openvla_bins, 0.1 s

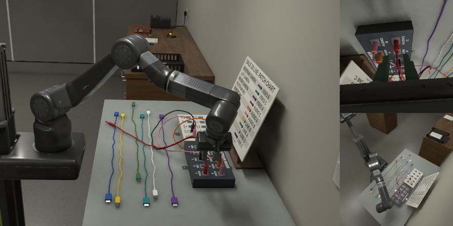R 133 149 1381, -8 60 79, -100 -2 -9, 25. Base. Camera 1664, 6 -92 -39

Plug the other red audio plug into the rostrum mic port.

124 116 125 109 134 129 51 128 128 128
